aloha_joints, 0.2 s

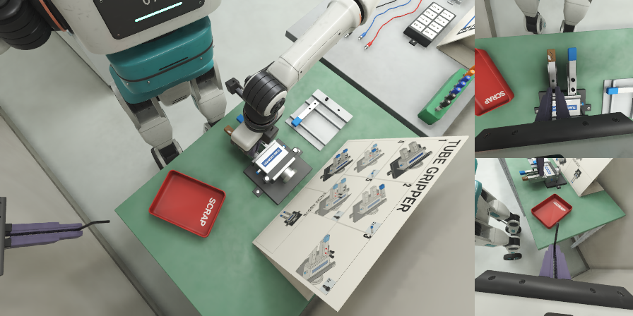R joints 77 91 -76 103 -58 76 -65, 404 -364 141, 16 55 -82, 96 -28 0, 4. L joints 104 25 -110 107 -81 73 -83, 411 80 64, 0 0 -100, -32 95 0, 8. Torso joints 358. Base. Camera 605 -102 703, -28 20 -94, 51 86 3
[1.819, 0.441, -1.924, 1.862, -1.418, 1.277, -1.454, 0.06, 1.351, 1.582, -1.320, 1.800, -1.016, 1.322, -1.132, 0.03, 0.358, 0.000, 0.000, 0.000]

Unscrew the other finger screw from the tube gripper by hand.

[1.845, 0.432, -1.954, 1.862, -1.398, 1.252, -1.006, 0.00, 1.352, 1.582, -1.319, 1.799, -1.015, 1.322, -1.133, 0.00, 0.358, 0.000, 0.000, 0.000]
